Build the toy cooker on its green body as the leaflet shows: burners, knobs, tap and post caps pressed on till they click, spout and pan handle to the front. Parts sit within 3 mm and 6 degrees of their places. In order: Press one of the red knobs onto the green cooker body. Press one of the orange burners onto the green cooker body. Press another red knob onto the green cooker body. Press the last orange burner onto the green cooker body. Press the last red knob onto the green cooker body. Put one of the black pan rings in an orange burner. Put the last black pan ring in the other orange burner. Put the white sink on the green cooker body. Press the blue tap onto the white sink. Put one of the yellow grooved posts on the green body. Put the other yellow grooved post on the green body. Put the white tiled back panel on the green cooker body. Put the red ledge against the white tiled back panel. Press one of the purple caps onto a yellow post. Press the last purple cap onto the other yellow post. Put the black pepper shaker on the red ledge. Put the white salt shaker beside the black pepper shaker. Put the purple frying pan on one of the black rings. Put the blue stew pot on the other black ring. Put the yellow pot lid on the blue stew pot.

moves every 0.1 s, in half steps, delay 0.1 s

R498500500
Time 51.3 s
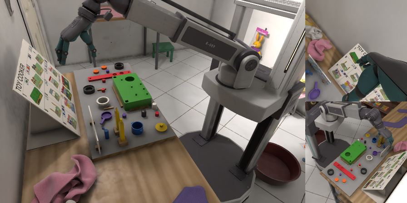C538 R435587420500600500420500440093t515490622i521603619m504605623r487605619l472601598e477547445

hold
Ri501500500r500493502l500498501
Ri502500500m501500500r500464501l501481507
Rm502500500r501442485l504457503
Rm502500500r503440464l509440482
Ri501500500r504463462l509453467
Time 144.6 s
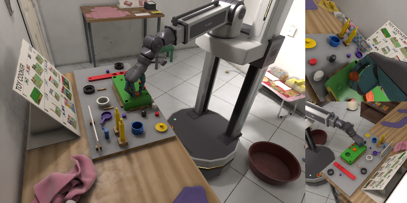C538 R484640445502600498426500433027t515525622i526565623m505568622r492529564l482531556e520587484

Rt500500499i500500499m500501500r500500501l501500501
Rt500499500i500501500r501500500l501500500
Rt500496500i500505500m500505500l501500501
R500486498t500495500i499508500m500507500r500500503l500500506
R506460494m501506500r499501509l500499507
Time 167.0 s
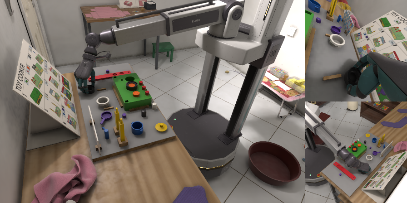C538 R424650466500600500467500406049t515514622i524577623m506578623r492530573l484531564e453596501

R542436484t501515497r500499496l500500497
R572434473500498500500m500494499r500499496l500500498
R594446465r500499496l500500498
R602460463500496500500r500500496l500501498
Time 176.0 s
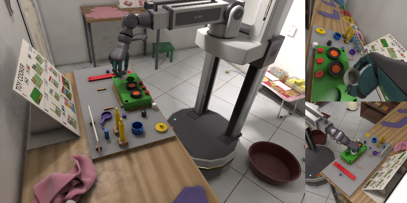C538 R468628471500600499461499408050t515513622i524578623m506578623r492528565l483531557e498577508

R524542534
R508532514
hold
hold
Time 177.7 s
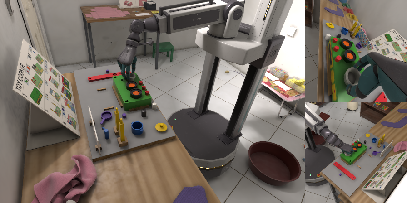C538 R474637480500600500461500408050t516513622i524578623m506578623r492529565l483531557e504584516

hold
hold
hold
R498506500
R498510500
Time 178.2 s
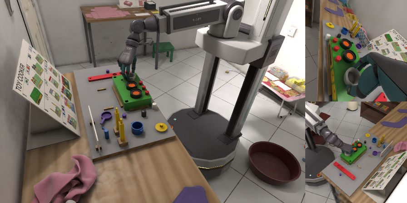C538 R474638480500600500461500408050t516513622i524578623m506578623r492529565l483531557e504584516

R498512498
R498512498
R498512500500500502500
hold
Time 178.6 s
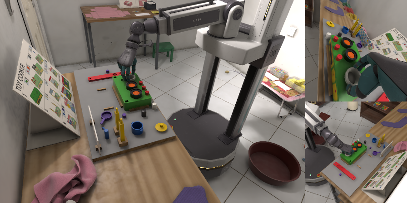C538 R474640480500600500461500408050t516513622i524578623m506578623r492529565l483531557e504587515

hold
Rt499515497r499500498
hold
Rt499512498i499493499m500493498r500500499
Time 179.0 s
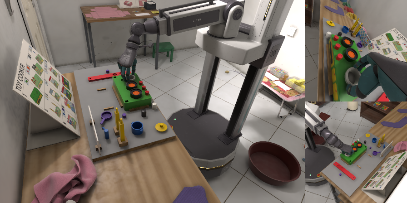C538 R474641480499600500461500408050t516513622i524578623m506578623r492528564l483531557e504587516

Rt500504500i500498500m500498500
R498502500500498500500t501500500i500501500m500501500r501500500
Rt501499500
Ri500501500
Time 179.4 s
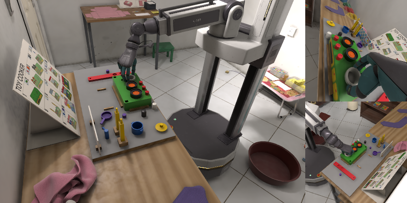C538 R474641480499600500462500408052t516512622i524579623m506580623r493528564l483531557e504587516

Rt500499500m500501500
Rt500496500i500503500m500503500r499500500
Rt500493500i500508500m500508500r499500503l500499504
R498486496t499493499i499506500m500506499r499501506l500500504
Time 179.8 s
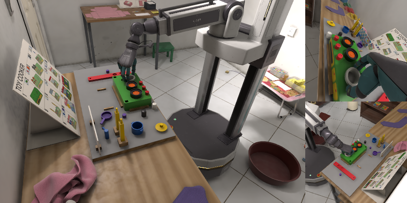C538 R474641480499600500462500407057t516510622i524582623m506582623r493528565l483531557e504587516

R498456492r499500506l499500508
R494434468500496500500t499500500r499502508l500500505
R487432430502490502500t500503500l500500506
R481444396502486504500t500502500i500497500m500497500r500502505l500502507
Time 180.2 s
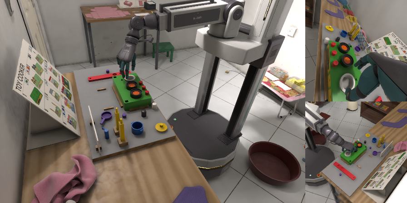C538 R473631476499600501464500407066t515505622i524586623m506587622r491530574l482531564e504580513

R479460378502484506500t500504500i500493500m500493500
R477476374500484506500t500507500i500490500m500490500
R477484372500482506500t500510500i500489500m500489500
R477488370500482506500t500510500i500489500m500489500l500500501
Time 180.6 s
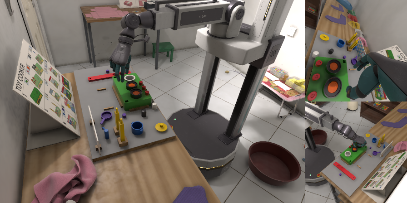C538 R469623450495600502475501403052t515512622i524578623m506579622r492531578l482532570e497573493

R477492370498482506500t500508500i500495500m500490500
R477492370498482506500t500506500i500495500m500496500
R477492370498482506500t500506500m500497500
R477500372498482506500t500504500i500497500
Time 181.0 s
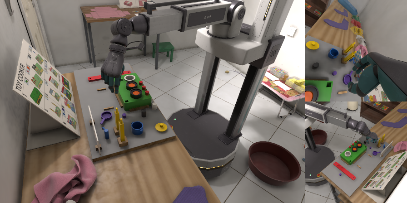C538 R465621423491600502488501401032t515521622i524569623m506568623r492531578l482532570e490571468

R477512374498482506500t500504500
R479534382498484506500t500501500i500499500m500501500
R481564398498486506500t500505499i500497500m500498500r500500499l501500499
R487582428498490504500t500501500i501500500m500500501r499500500l501500500
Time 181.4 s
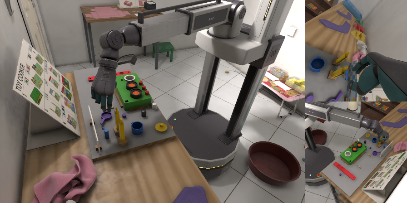C538 R462625397487599501500501400027t515525622i524567623m506568623r492531578l482532570e483573444

R492580462498494504500t500502500i500499500m500499500
R496558488i500501500m500501500l500500501
R498528498
R498506502r500500499
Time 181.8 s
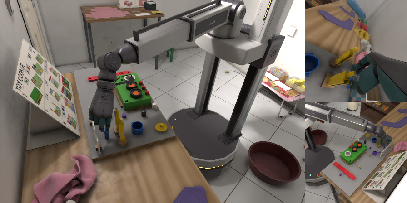C538 R460639389485599500504500400024t515528622i524566623m506567623r491531579l482532570e481586434

hold
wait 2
R498502502
R498506502
R498508502500500498500
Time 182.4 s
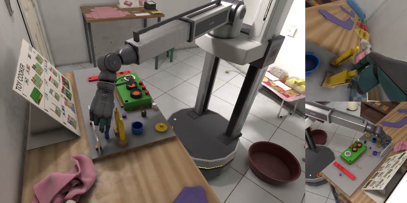C538 R460640389485599499504500400024t515528622i524567623m506567623r491531578l481532570e481587435

R498510502
R498512502
R500512502
R500510502
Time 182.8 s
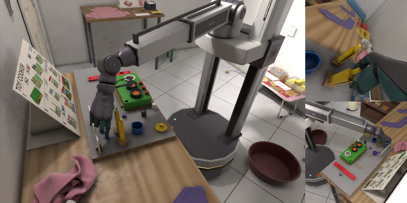C538 R460642389485599500504500400024t515528622i524567623m506567623r491531578l481532570e480589435

R500510502
R498510500
R498512500
R498512502
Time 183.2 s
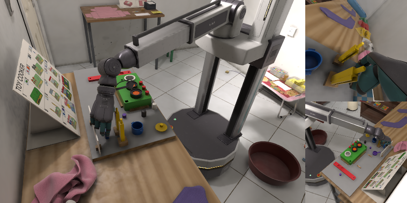C538 R460645389485599500504500400024t515528622i524567623m506567623r491531578l481532570e480592435

R500512502
R500510502
R498506500
R498502500
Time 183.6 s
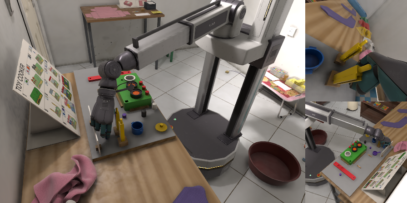C538 R460647389485599500504500400024t515528622i524567623m506567623r491531578l481532570e480593435

hold
hold
hold
hold
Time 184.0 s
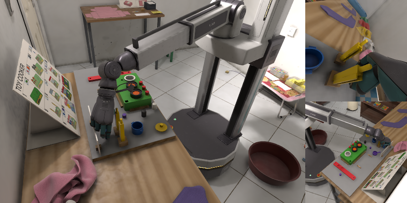C538 R460647389485599500504500400024t515528622i524567623m506567623r491531578l481532570e480594435

Rt500503500i500496500m500497500
Rt500505500i500494499m500495500
Ri500494499m500495500
Rt500504500i500496499m500495500
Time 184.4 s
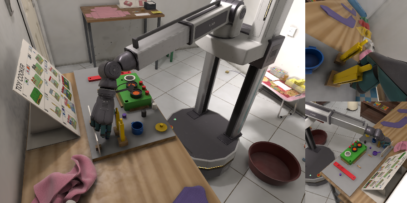C538 R460647389485599500504500400017t515531622i524562623m506564623r491531578l481532570e480594435

Rt500504500m500495500
Rt500504500m500495500
Rt500499500m500495500
Rm500500499
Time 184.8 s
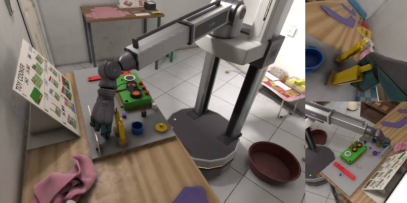C538 R460647389485599500504500400011t515534622i524560622m506559623r491531578l481532570e480593435

Rm500501499
Rt500506499i500504501m500497499
Rt500510497i499501500m500493498r501499496l501500498
Rl502499496
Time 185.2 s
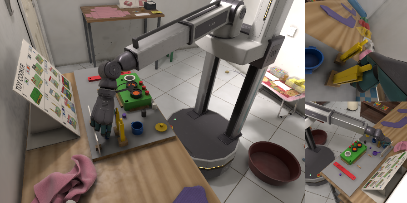C538 R460647389485599500504500400011t516534622i524562623m507558623r491531578l482532570e480594435

Rr500499496
Rt500508498i500499500m499493498r500499496l502500496
Rt500509497i500498500m499492497r500499496l502500496
Rt500510496i500497499m499491496r500499496l501499496
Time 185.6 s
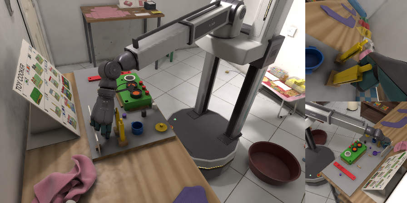C538 R460647389485599500504500400010t516535622i523561622m507558624r492530574l483531565e480594435

Rt500511496r500499496l501499496
Ri500497499m499490496r500499496l500499496
Rr500499496
Rr500499496l500500498
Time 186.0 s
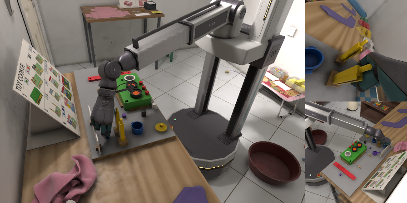C538 R460647389485599500504500400009t516535622i524560622m506558623r492528569l483530559e480594435

hold
R498494502r500500497l501501499
R498480502
R498462502
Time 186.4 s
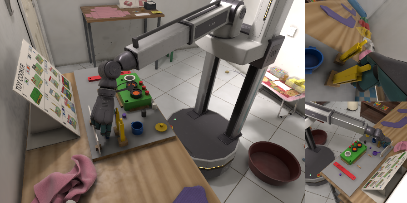C538 R460646389485599500504500400009t516535622i524560622m506557624r492528566l484530557e480593435

R500444502r500500497
R494438522498514500500
R485444562500544500500
R477462600500572500500
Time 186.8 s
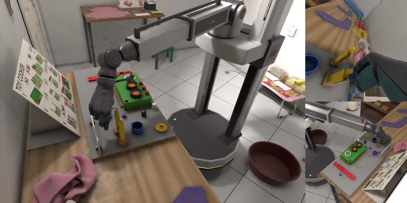C538 R459635392485599500496500400009t516535622i524560622m506557624r492528565l484531557e481584436

R473486620500586500500t500513496m499490495r500501498
R469506626500592500500t500514495i499496500m499489495
R469518624502592500500t500515494m499488494
R469528624502592500500i499495499m500488494
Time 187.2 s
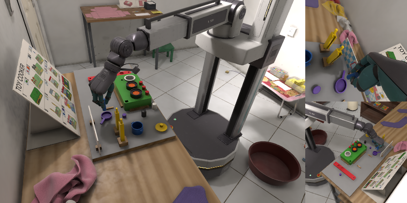C538 R453633417489599508439500421008t516536622i523560622m505557623r493529565l484531557e490581452

R471538622502588500500r499500498
R475546604504576502500
R481554572504554502500
R488546540504530500500
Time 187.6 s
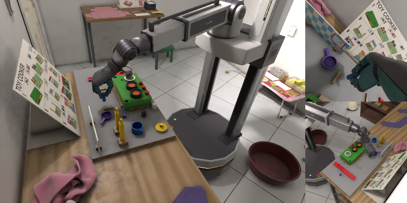C538 R448641440496599513405500468008t516536622i523559622m506557623r492529564l483531556e494587462

R494526518502512500500
Rt498512496i499498499m499489495
Rt498509497i499499500m499490496
hold
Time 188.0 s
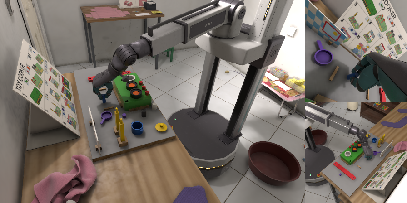C538 R447645443497599514403500476008t516536622i523560622m506557623r492529564l483531556e494592463

R498504500m500490495
R498508500l500500501
R500510500
R500508500
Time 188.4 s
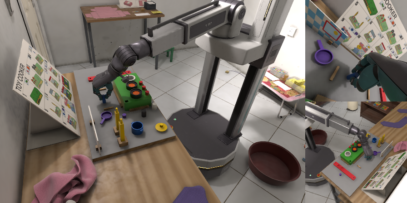C538 R447646443497599514403500476009t516535622i523560622m506557623r492529564l483531556e493592463

hold
hold
Rt499506498i500499500m500495498r500500499
Rt500501500i501500500m500499500r500500499l501500500
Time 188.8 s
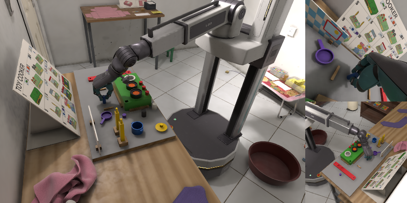C538 R447647443497599514403500476009t516535622i523560622m506557623r492529564l483531557e494593463

Rt500499500i500501500m500501500r499500500l500500499
Rr499500500l499500500
Ri499502500m500501499r500500499l500500501
Rt500499500m500501500r501500500
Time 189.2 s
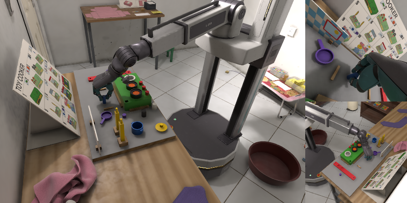C538 R447647443497599514403500476012t516533622i523561622m506558623r491528564l482531556e494593463

Rt500496500i500505501m500505500l501500500
R498488502500496500500t499492499i501508500m500512499r500500503l500501504
R498460502500490500500t499494499i501506500m500509499r499502509l500501506
R498446502498470498500t500497500m500505500l500501510
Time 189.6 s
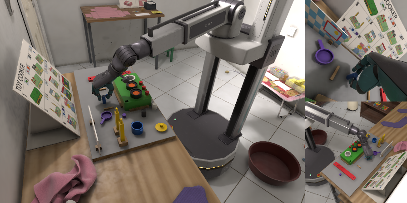C538 R447645443497599514403500474024t515528622i523567623m506567623r492528566l482531558e494592463

R500456500494438496500r499502508l500501507
R500474502494414496500r500501503l500501505
R498482504492404496500r500501503
R496490504492400494500l500501502
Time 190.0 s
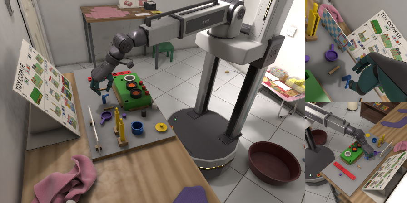C538 R447637443493599508432501426028t515526622i523569623m506569623r491531576l482532567e487584476

R496494502494400492500r500500502l500500502
R496498500494400490500l500500503
R496502500496402488500
R494508500498410490500
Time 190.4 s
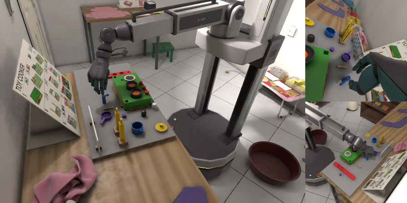C538 R447636443495600502489501401028t515526622i523569623m506569623r491531578l482532569e474584482

R496518500498428492500
R498520500500452492500
R498512500500476494500
hold
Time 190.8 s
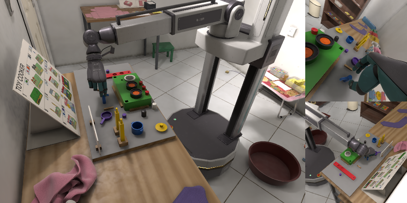C538 R447639443499600500534500406028t515526622i523569623m506569623r491531578l482532570e457586480

R500502500
hold
hold
R500524502500496500500
R500546502500492500500t500502500i500499500m500498500
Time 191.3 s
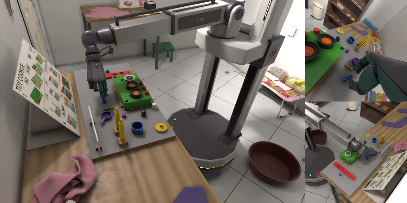C538 R447639443500600500535500406028t515526622i523569623m506569623r491531578l482532570e456587479

R500546502t500505500i500496500m500495500
R500534500t499505500i500496500m500495500
R500518500t499505500i500495500m500495500
R498506500t500505500i500495500m500495500
